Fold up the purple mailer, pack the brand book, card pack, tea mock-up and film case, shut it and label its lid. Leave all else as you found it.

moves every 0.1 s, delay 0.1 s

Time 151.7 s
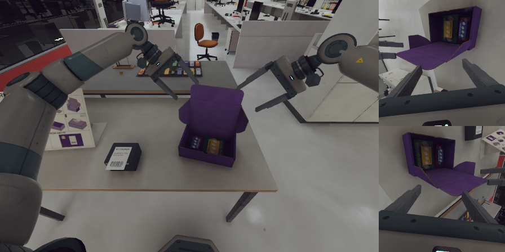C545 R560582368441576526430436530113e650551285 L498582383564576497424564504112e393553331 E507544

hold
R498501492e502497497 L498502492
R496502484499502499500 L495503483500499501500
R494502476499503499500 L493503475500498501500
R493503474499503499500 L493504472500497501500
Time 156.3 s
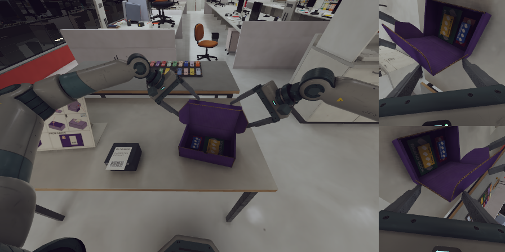C545 R555599364451576542442436550113e653554281 L500599377563576516426565482112e384559325 E507544

R479503490 L513504481
R476503490499496499500 L516504480499503501500
R476504490499494500500e491498514 L516504480499506501500
R479505489500491500500e494500509 L513505479500509500500
R483507486500489500500 L509508478500511500500
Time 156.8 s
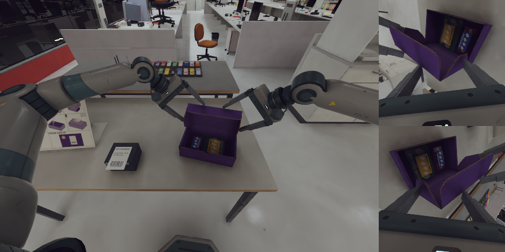C545 R546600359449576539439435546113e651554284 L506600369564576511425565486112e386560326 E507544

R487510482499488499500 L503510478500512501500
R489512480499487499497 L500513477500513501500
R490516479499487499500 L498516477500514501500
R492517480499487499500 L497518478499513501500
R493519480499489499509 L497519479499511502500
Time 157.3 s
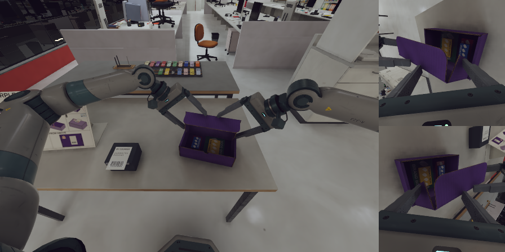C545 R541605351442576529432435533113e650557285 L507605359565576499424565502112e385564326 E507544

R495521481499491499500 L496521480500509502500
R498522481499493499500 L493522482500508502500
R500522482499493499490 L491522484500508501500
R502520485500492499500 L490520488500508501500e498508497
R504517488500491499503 L491516492500508501500
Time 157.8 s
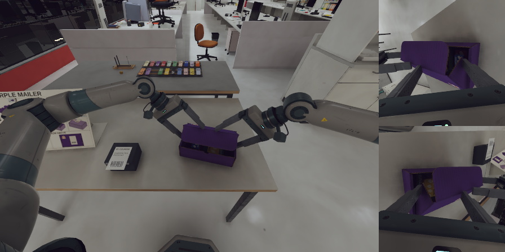C545 R539615342439576519427436523103e651562282 L504615351564576489425565513112e384570324 E507544

R503510493 L495509495500506501500
hold
hold
R500500499500500500500 L499500499500500500500
hold
hold
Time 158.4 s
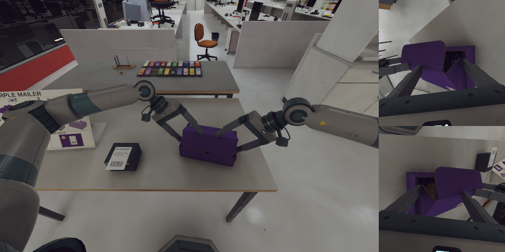C545 R540618340438577515425436518112e652565281 L502618349562577485425564518112e383571323 E507544

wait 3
R500499499 L499499498
hold
hold
R499499498
L500499499
hold
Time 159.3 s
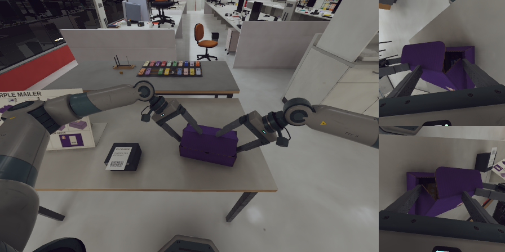C545 R540618340438577515426436518112e652565281 L502618349563577485426564518112e383571323 E507544

R499498499
R500495501500499500500
R501492502
R499497499501499501500
R497505494501499502500 L499497498
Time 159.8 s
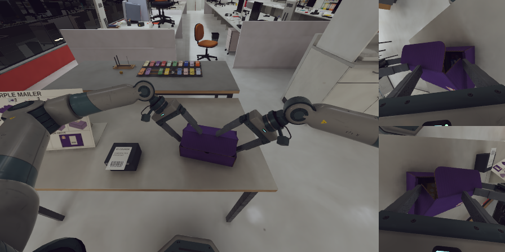C545 R541617340438577515425436518112e652564281 L502618349563577485426564518112e383571323 E507544

R497512493 L498483493
R498514496 L496468486
R499511498 L493466473
L489475460
L487484453500499500500e478489485
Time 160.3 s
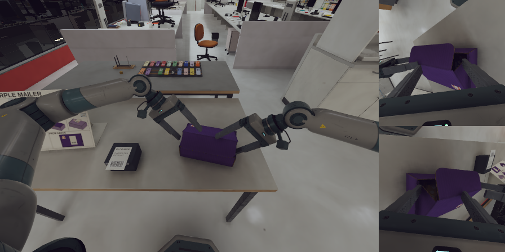C545 R540620339436575515426434516111e652567280 L501610344563577485425564518112e381567322 E507544

L488487454e479491485
L492491467e486492490
Re499499502 Le495497496
hold
hold
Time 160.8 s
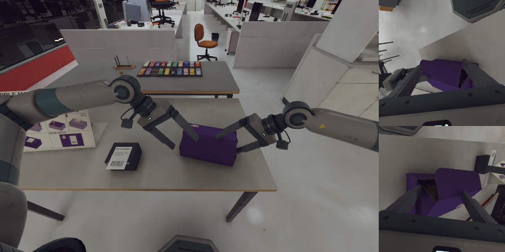C545 R540620339436576515426434516111e653566281 L497604328563577487425564517112e373563317 E507544

hold
L508503497500501500460
L517508495500501500460
L525513494500501500460
L529514494500500500460
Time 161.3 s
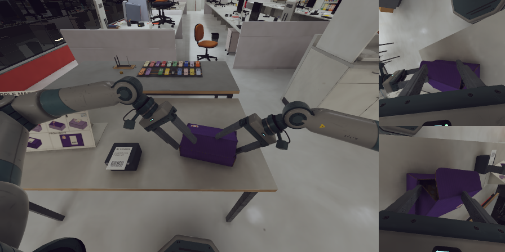C545 R540620339436576515426435516111e653566281 L500606327563577486425564518071e375564319 E507544

L529515496500500500460
L528515498500500500469
L525516503
L521515508
L515516513
